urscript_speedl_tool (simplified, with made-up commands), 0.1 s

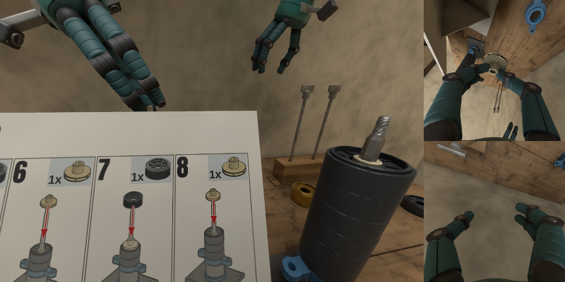R 159 -54 424, -20 92 32, -85 -1 -52, 73, tips 0 -46 145, 12 44 147, -12 44 147. L -88 17 196, 50 86 4, -38 19 90, 18, tips 0 11 145, 12 -15 144, -12 -33 146. Base. Head -10 20. Camera 281, 0 35 94, 100 0 0

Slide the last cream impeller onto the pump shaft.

right: speedl(in_tool([0.000, 0.000, 0.000, 0.00, 0.00, 0.00]), a=5)
right: rq_move(107)
right: set_thumb([0.000, 0.000, 0.000])
right: set_index([0.000, 0.000, 0.000])
right: set_middle([0.000, 0.000, 0.000])
left: speedl(in_tool([-0.195, -0.139, -0.006, -0.12, -0.01, -0.24]), a=5)
left: rq_move(250)
left: set_thumb([0.000, 0.000, 0.000])
left: set_index([0.000, 0.000, 0.000])
left: set_middle([0.000, 0.000, 0.000])
set_base([0.000, 0.000, 0.00])
set_head([0.00, 0.00])
